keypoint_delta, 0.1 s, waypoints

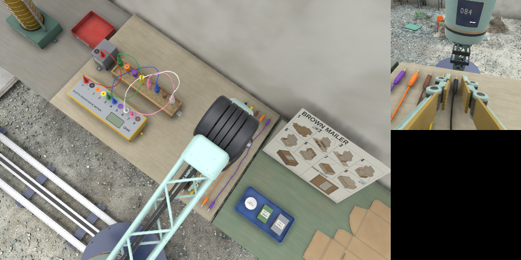R 88 1249 96, -45 58 -68, -83 1 56, 24. Camera 1282, 9 96 26, 100 -9 0

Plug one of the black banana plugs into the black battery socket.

R499504500501502500501502500
